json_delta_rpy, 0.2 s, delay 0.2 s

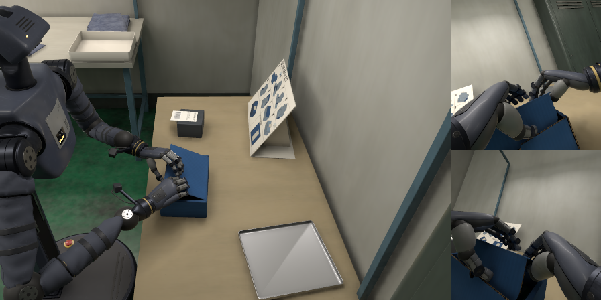R 481 -61 899, 48 70 -53, 65 12 75, 2, tips 3 40 122, 16 55 124, 4 58 126, -12 58 121, -28 55 109. L 449 -24 900, 50 -53 -68, -72 17 -67, 60, tips 13 -9 125, 21 -84 126, 4 -85 126, -13 -85 122, -27 -87 109. Base. Camera 531 -962 1780, 9 77 -63, 100 -8 4

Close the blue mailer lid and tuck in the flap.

{"right": {"grip": 0.00}, "left": {"rotation": {"roll": 0.1, "pitch": -0.2, "yaw": -0.2}, "grip": 0.49, "thumb": {"thumb_x": 1.1, "thumb_y": -0.2, "thumb_z": 0.3}}}
